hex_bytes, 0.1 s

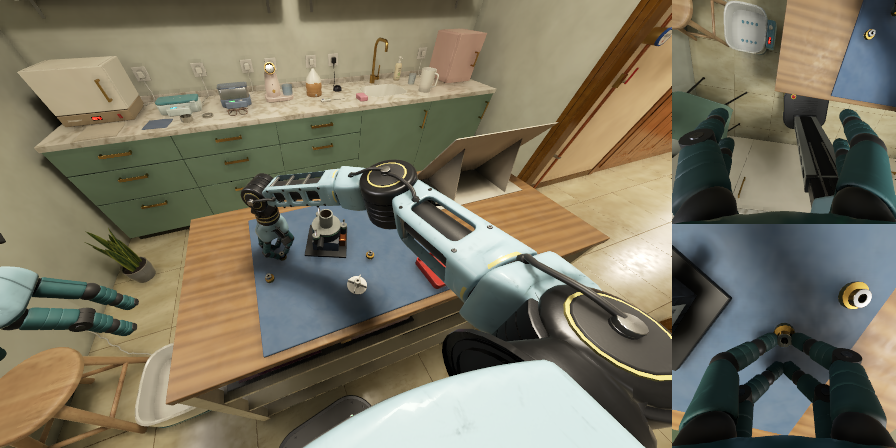R -176 551 415, 0 100 0, -75 0 -67, 12, tips 19 -13 131, 19 15 131, -19 5 132, -19 -7 131. L -329 290 82, 0 100 0, 88 0 47, 112, tips 19 66 131, 19 -66 131, -19 -66 131, -19 66 131. Base. Head -28 47. Camera 585, 0 73 69, 100 0 0

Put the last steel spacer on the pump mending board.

800800800800800800E608007E680080082680080083480D8007CC80D800800800800800800000800800800800800800800800800800800800800800800800800
